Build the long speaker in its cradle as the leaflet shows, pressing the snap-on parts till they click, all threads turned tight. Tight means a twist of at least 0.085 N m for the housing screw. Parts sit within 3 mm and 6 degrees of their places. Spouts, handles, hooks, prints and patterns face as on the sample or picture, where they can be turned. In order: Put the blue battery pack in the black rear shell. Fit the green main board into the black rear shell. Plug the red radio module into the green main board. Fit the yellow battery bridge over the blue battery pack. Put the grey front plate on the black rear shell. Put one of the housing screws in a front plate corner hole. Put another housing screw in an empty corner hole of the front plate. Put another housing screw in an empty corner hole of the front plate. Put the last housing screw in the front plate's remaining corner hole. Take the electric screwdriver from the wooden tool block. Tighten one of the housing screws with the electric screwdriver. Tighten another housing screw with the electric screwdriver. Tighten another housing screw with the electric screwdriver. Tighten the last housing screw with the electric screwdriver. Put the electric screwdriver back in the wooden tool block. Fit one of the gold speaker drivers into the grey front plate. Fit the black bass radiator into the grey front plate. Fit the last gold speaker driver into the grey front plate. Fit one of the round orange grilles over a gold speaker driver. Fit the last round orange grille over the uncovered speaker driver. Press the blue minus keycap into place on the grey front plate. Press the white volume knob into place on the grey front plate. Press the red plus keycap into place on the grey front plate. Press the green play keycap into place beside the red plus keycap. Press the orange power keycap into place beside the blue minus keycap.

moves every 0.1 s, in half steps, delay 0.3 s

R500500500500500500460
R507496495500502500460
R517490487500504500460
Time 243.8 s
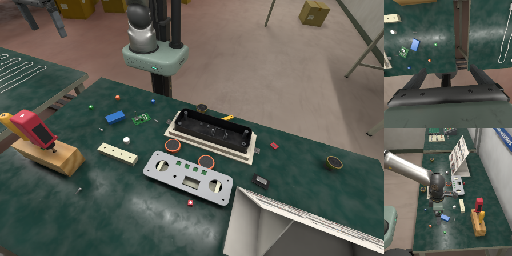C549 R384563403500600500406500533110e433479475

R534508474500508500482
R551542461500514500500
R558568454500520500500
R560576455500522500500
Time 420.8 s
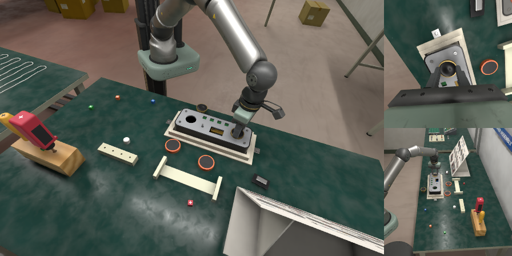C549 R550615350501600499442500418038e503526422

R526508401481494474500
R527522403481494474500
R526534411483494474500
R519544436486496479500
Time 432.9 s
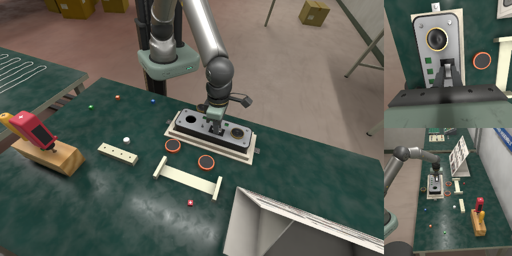C549 R531618353514599495465500406017e486515425

hold
R500502500
hold
hold
R500502500500502500510
R500504500500502500509
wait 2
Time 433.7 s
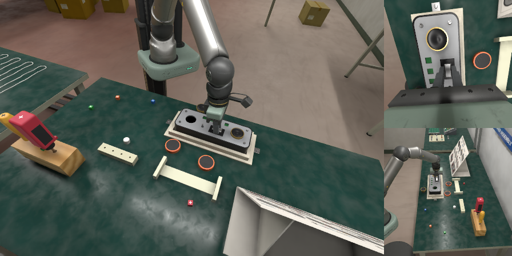C549 R531618354513599495465500406022e486515425

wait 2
R500496500
R500486500502498502500
R500478500503500507500
R500478500505500515500
R502490500507500518500
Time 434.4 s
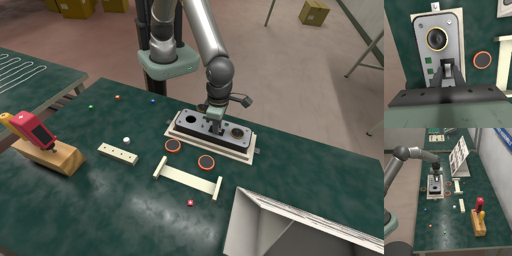C549 R531617354513599496465500406026e487514426

R502508498505500515500
R500516500502500509500
hold
R498502500
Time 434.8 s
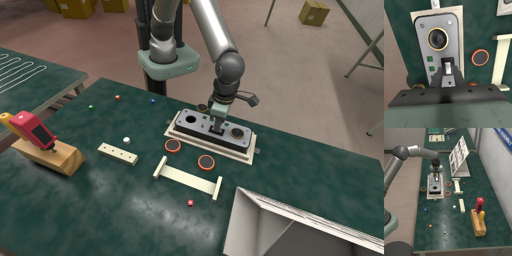C549 R531615354502600499465500406026e491517425

hold
hold
R500500500500500500474
hold
hold
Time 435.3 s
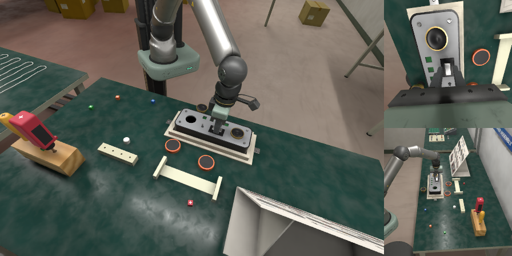C549 R531616353500600500465500406026e492517425

hold
R500502500
R500506500
R500510500
R500514500
R500518500
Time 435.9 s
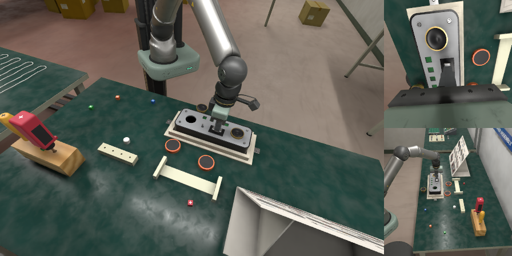C549 R531617353500600499465500406000e492517425

R500524500
R500528500
R500532500502500500500
R500536502
R500540502
R500542502
hold
R500534502
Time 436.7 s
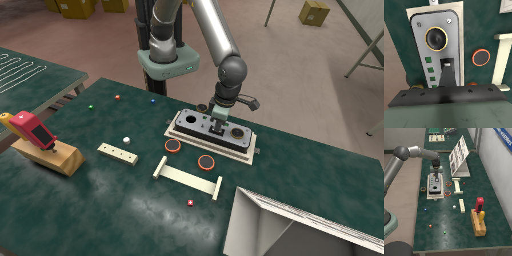C549 R531617353500600499465500406000e492518424

R500518502
R500508502
R500504500
R500502500
hold
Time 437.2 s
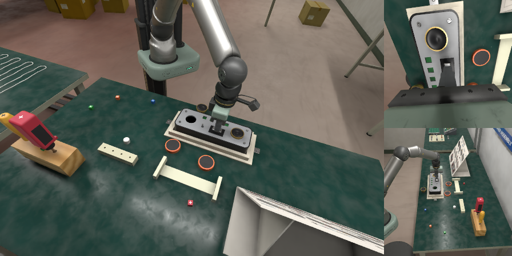C549 R531617353500600500465500406000e492518425

hold
R498484510500500500540
R493470523500500500540
R484470552500498500540
R474484579500498500528
R470496592
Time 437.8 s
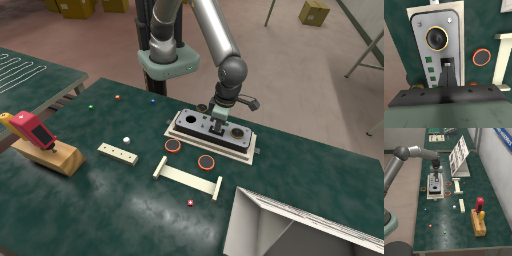C549 R531615355500600500465500406031e491515427

R469504594500498500500
R472512592
R472518590
R478526571502498500500
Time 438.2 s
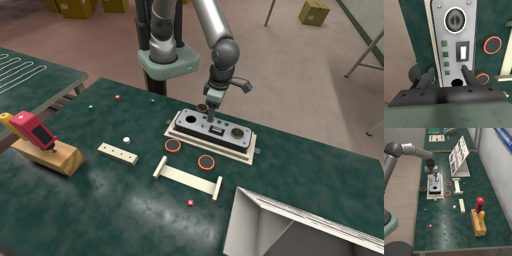C549 R525612372500600500466500406068e486503440

R484530548
R493526525
R498518510
hold
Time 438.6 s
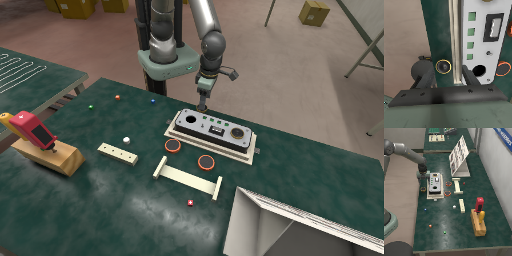C549 R519616389500600500467500406068e483498448

hold
hold
hold
hold
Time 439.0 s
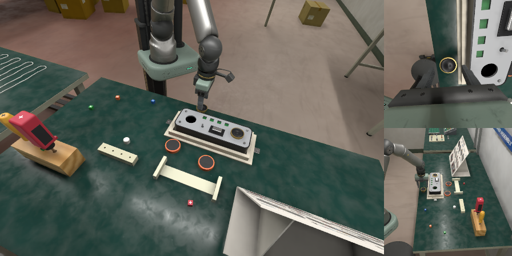C549 R519620391500600500467500406068e484499447

R500514498
R500526498
R500530498
R500524500
R500520500
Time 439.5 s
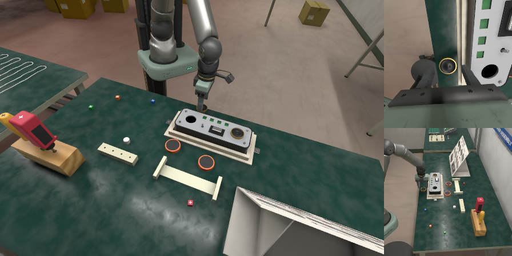C549 R519622391500600500467500406068e484500445

R500514500
R500508500
hold
hold
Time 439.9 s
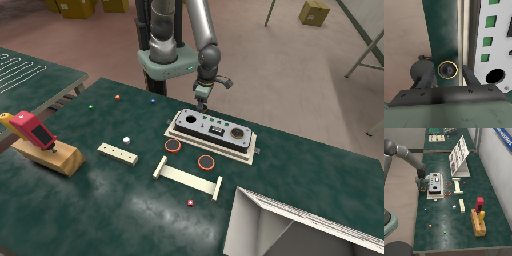C549 R519627391500600500467500406068e486502443

hold
R500500500500500500460
R500500500500500500460
R500500500500500500460
R500500500500500500490
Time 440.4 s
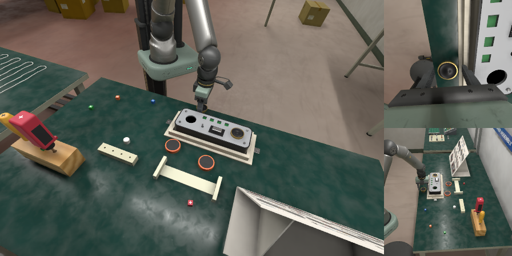C549 R519627391500600500467500406049e486502443

R500486500500500500490
R500462500500502500490
R497434495
R493410486
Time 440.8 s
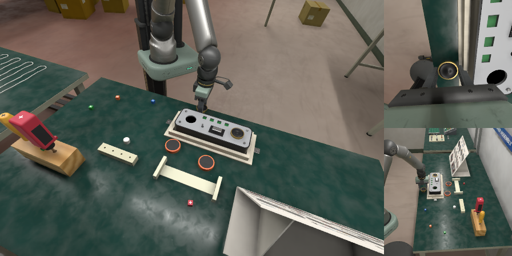C549 R519626391500600500467500406048e486501443

R484406468
R470424443
R459458420500502500500
R453492409
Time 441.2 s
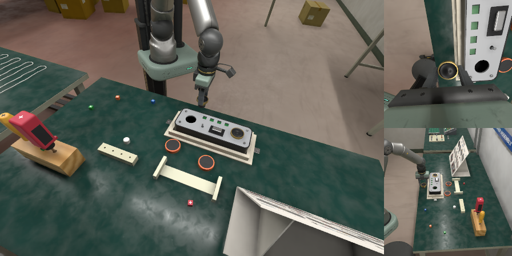C549 R517608387500600500466500406048e481496451

R460528423
R474558454
R491562482
R497544493
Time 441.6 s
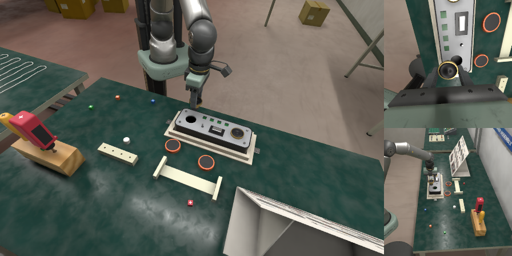C549 R508606370500600501466501406048e479501442

R500522500
hold
hold
R500500500
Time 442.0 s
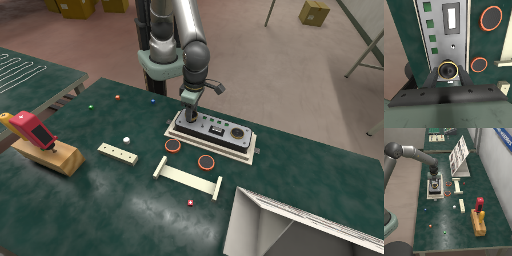C549 R507615367500600500466500406048e480504436

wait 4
R500502500
R500506500500502502500
R500508500
R500508500500500500500
R498508500
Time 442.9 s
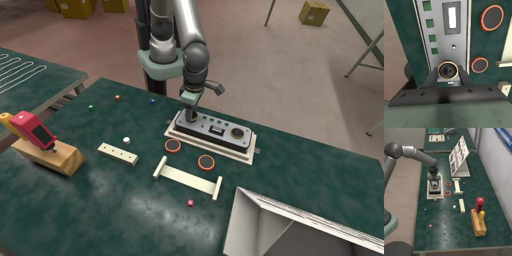C549 R507616367500600500465500406048e480505436

R500510498
R500510498
R500510500
R500510500
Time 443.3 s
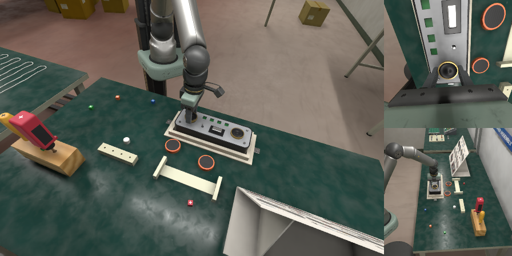C549 R507618367500600500465500406048e480506435

R500512500
R500516500
R500520500
R500526502
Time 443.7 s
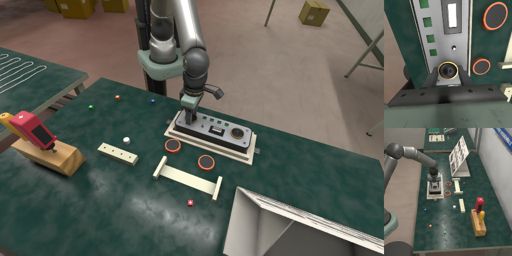C549 R507619367500600500465500406048e481506434

R500528502
R500528502
R500526502
R500516502
R500506502
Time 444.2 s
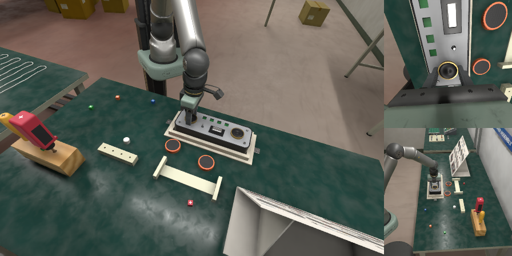C549 R507620367500600499465499406048e481506434

R500502502
R500498502
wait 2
R500498500502500500521
hold
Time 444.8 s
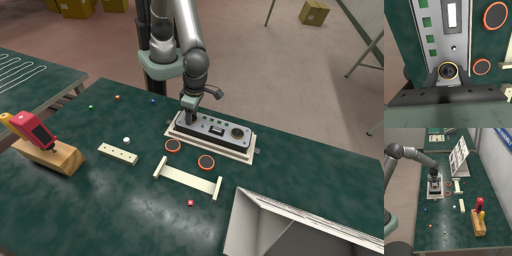C549 R507620367500600499465499406048e481506435

hold
hold
R500498500
R500480498
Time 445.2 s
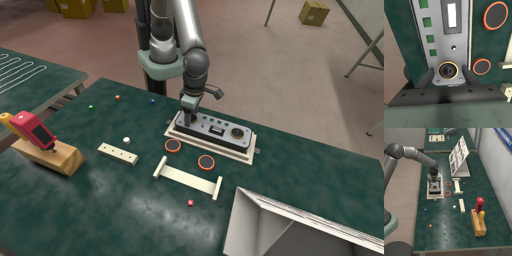C549 R507619367500600500465500406069e481506434

R504462491
R513460464
R523472433500498500500
R531488414
R532500410
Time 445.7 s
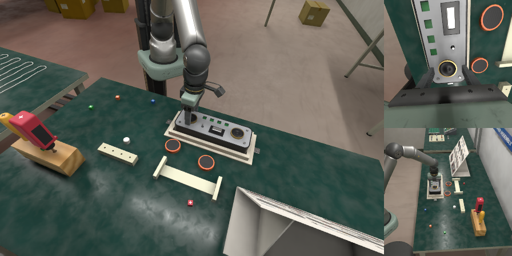C549 R507614365500600500465500406069e481506435

R532508409
R532514409498498500500
R531526414
R527540424
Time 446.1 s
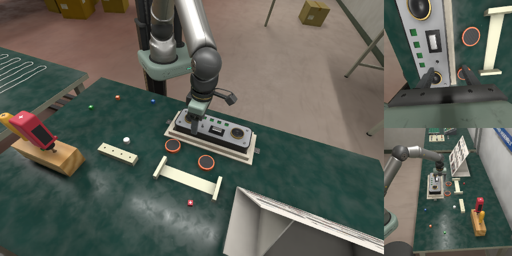C549 R514612347500600501465500406069e485518422

R519552447
R510554471
R502538488
R501522496
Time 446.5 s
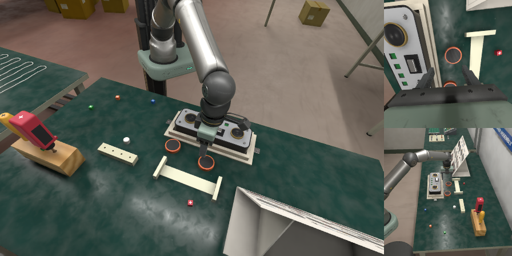C549 R521619330500600500466500406069e490536410

hold
R500502500
hold
hold
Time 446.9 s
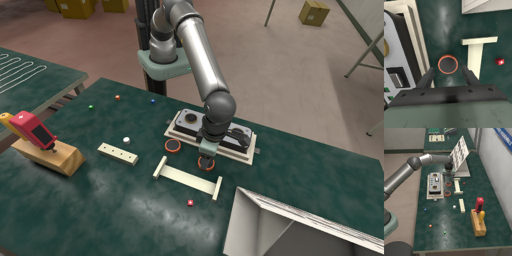C549 R521626327500600500466500406069e491540408

hold
R500514500500500500507
R500528498
R502532498
R502528500
R500520500
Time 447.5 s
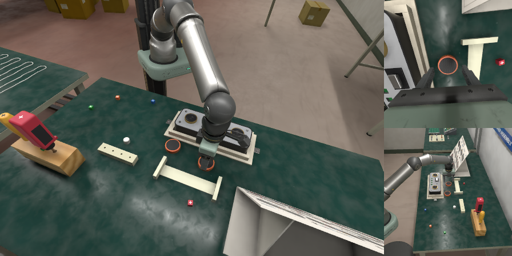C549 R521629327500600500466500406076e491541407

R500516500
hold
hold
hold
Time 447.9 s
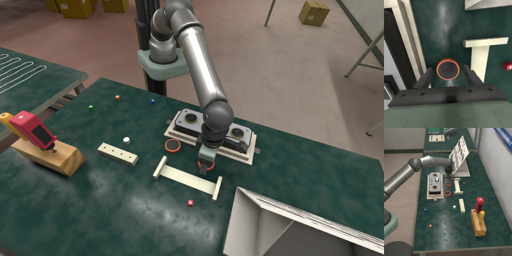C549 R522633327500600500466500406076e491543406

R500500500500500500460
R500500500500500500460
R500500500500500500460
R500500500500500500490
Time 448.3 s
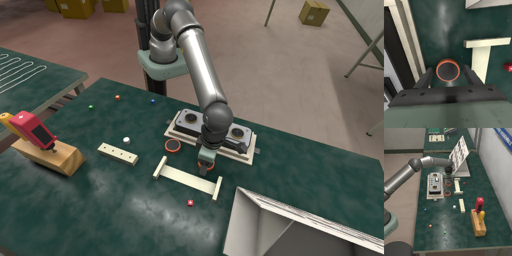C549 R522634327500600500466500406075e491543406

R500488500500500500490
R500464500500500500490
R511438508
R528420524
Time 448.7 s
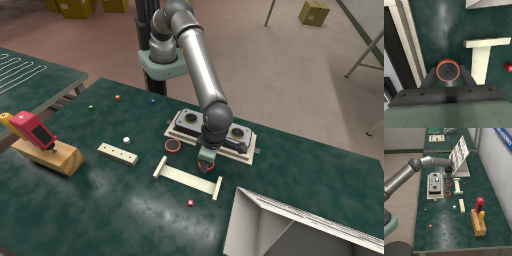C549 R522634327500600500466500406057e491543407

R547424540
R565440554
R575460564502502500500
R579472566
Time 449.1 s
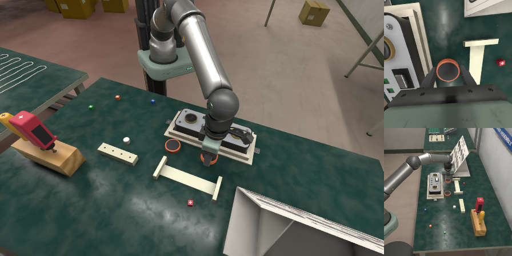C549 R526620331500600499466499406057e493534412

R575486564
R566502556
R546514538
R519520516
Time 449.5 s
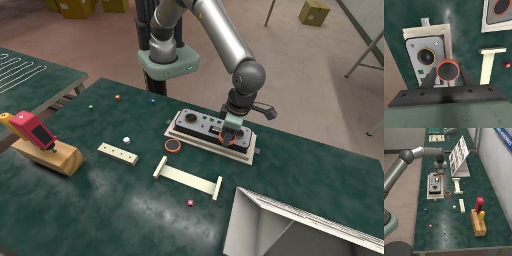C549 R542611344500600500465500406057e500526420

R504518503
hold
R500502500
hold
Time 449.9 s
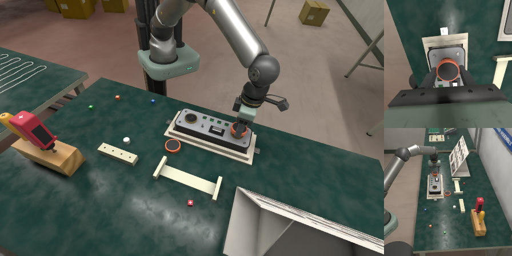C549 R550614351500600500465500406057e503526422

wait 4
R500502500
R502506500
R502508500
R500508500
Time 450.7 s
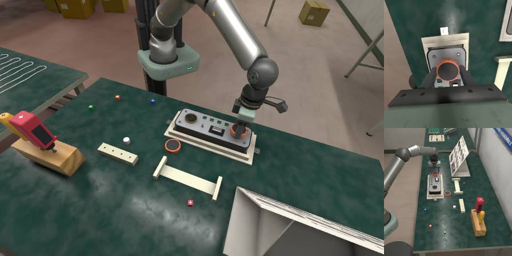C549 R550615351500600500465500406057e503526422

R500510500
R500510500
R500510500
R500514500
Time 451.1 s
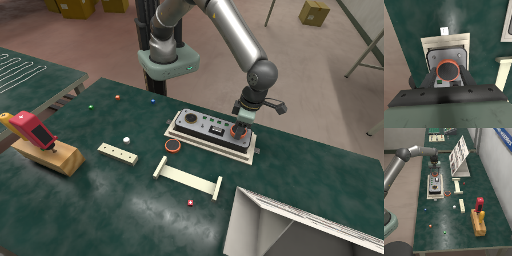C549 R550617351500600500465500406057e503527422

R500510500
R500512500
R500516500
R500520500
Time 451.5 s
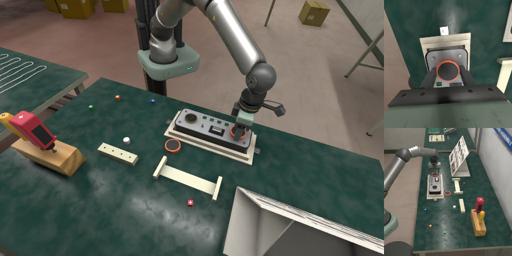C549 R550619351500600500465500406057e503527421

R500524500
R500528500
R500530500
R500528500
R500518500
R500510500
R500504500
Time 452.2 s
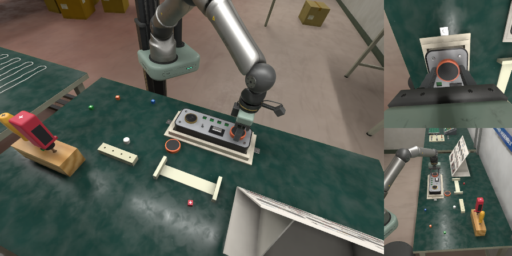C549 R550619351500600500466500406057e503527421

R500502500
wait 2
R500502500500500502510
hold
R500502500
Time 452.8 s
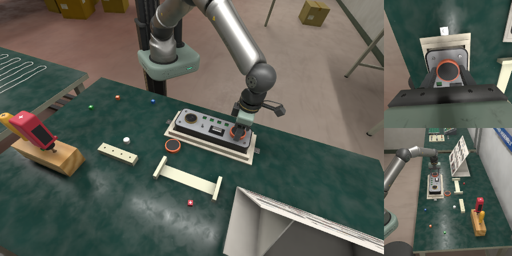C549 R550619351500600500465500406057e503527421

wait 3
R500498500
R500494500
R500490500
R500488500500500498500
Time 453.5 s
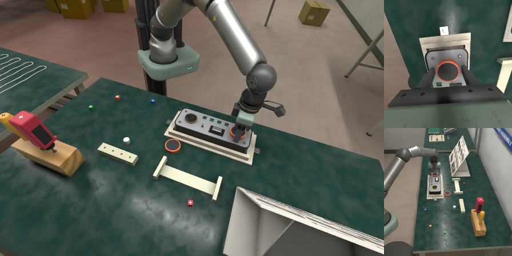C549 R550619351499600500465500406067e503527421

R500488500
R498488500
R500492500
R500496500
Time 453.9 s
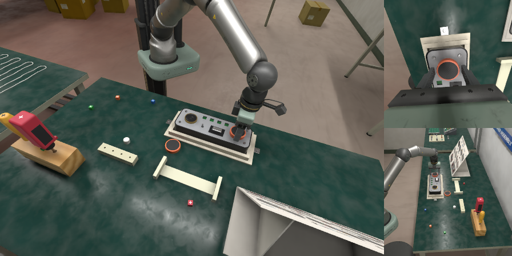C549 R550617351500600500465500406067e503526422

hold
hold
hold
R500500500500500500478
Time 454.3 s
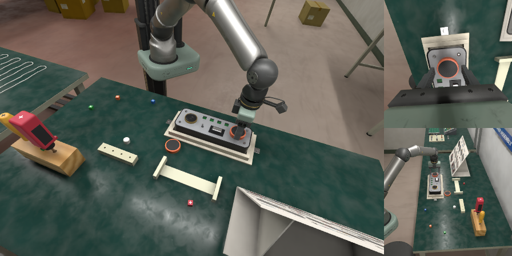C549 R550615351500600500465500406067e503526422

hold
hold
hold
R500504500
R500508500
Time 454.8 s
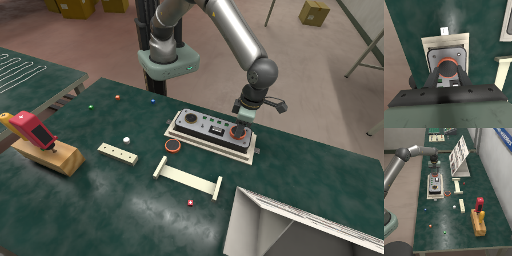C549 R550615351500600500465500406045e503526422

R500510500
R500512500
R500516500
R500520500
R500524500
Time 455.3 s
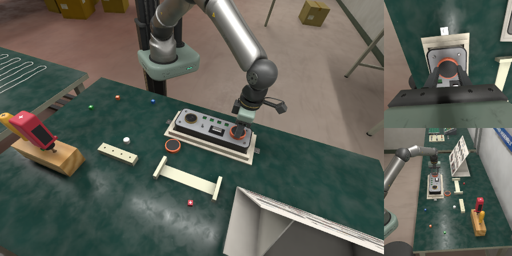C549 R550616351500600500465500406045e503526422

R500528500
R500532500
R500538500
R500540500
hold
R500530500
R500514500
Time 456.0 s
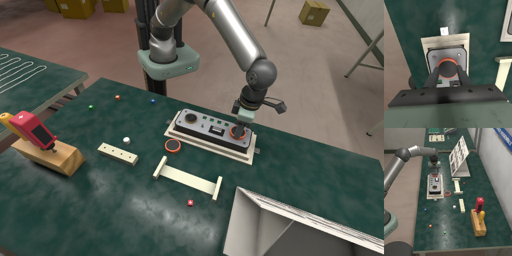C549 R550616351500600500465500406045e503526422

R500504500
R500500500
R500498500
hold
hold
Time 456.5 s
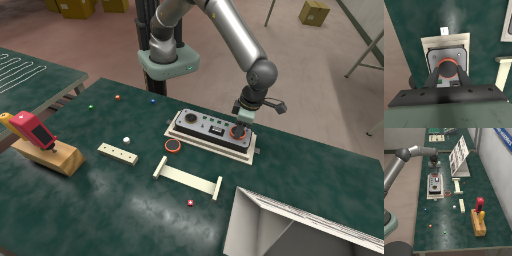C549 R550616351500600500465500406045e503526422

hold
R490482498500508500532
R474466497500518500500
R440470494500532500500
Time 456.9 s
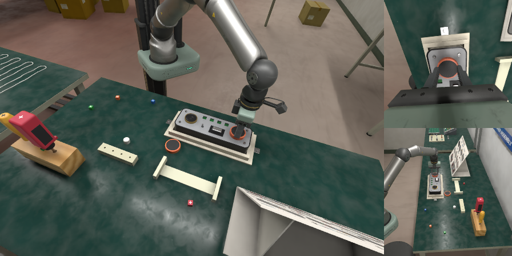C549 R550616351500600500465500406045e503526422

R413484489500546500500
R398494488500554500500
R398502488500558500500
R400506488500560500500
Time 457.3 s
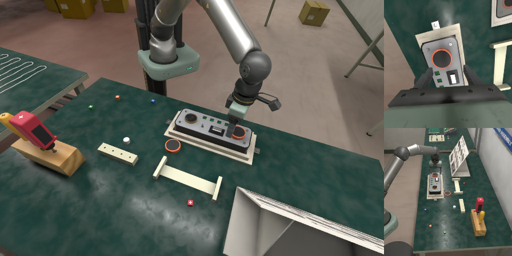C549 R538610350500600500445500417077e497520424

R402506489500560500500
R404506489500560500500
R403510487500560500500
R404522489502558500500
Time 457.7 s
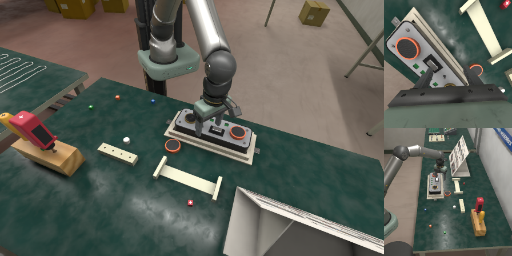C549 R516611347500600500414500449077e490516426

R410536490502554500500
R436554492500546500500
R464560495500534502500
R486548499500518502500
